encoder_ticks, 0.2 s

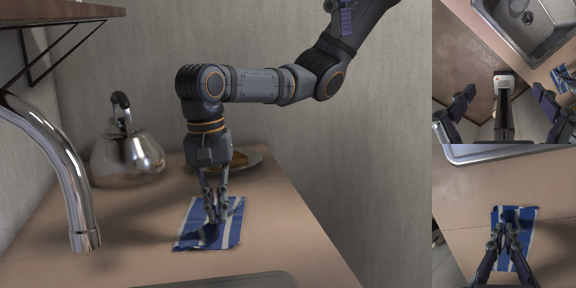R joints 20 26 80 26 -102 -40, 507 -378 53, -3 3 -100, 59 -81 -4, 5. L joints 80 -23 35 -4 -116 21, 631 -15 358, 0 0 -100, 0 -100 0, 106. Torso joints 881. Camera 1095 157 394, -72 -64 -26, -65 76 -8
2272,2342,2957,2348,888,1591,5,2959,1781,2446,1998,731,2290,106,881

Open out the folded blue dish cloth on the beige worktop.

2323,2378,2958,2361,851,1584,6,2960,1781,2443,1998,733,2290,106,881
